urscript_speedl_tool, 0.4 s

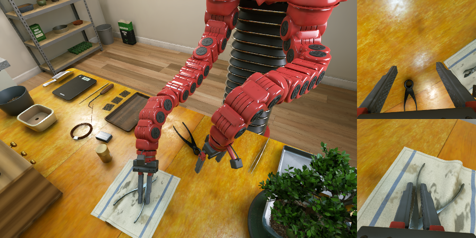R -163 663 268, -10 67 -74, -99 0 13, 15. L 65 599 361, -18 98 8, -85 -11 -51, 80. Camera 679, -5 71 70, 100 7 0

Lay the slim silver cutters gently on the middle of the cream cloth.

speedl(in_tool([0.025, -0.001, -0.083, 0.00, 0.00, 0.00]), a=5) # right
rq_move(207) # right
speedl(in_tool([0.000, 0.000, 0.000, 0.00, 0.00, 0.00]), a=5) # left
rq_move(0) # left
